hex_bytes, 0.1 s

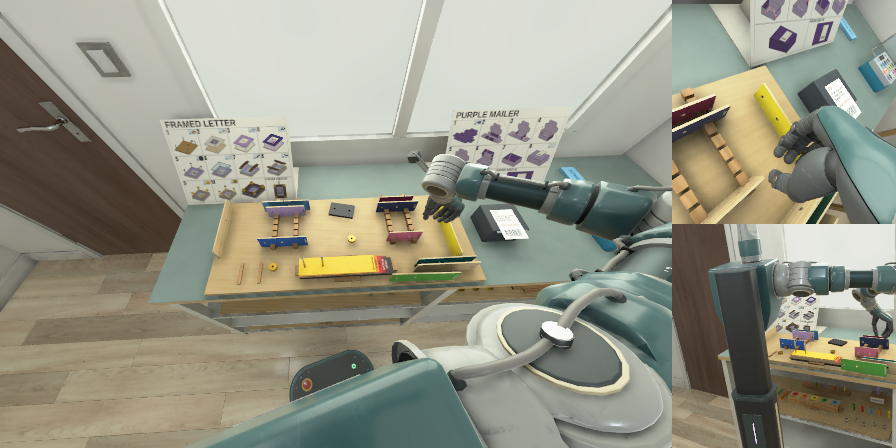R 284 547 402, -14 99 -5, 87 15 47, 14, tips 15 32 125, 21 61 125, 4 61 125, -13 62 122, -28 64 109. Base. Head -18 56. Camera 1466, 0 83 56, 100 0 0

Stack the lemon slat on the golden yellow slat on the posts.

7DF8F98277568158B8D8F800800800800800800800800800800800800800800800800800800800800
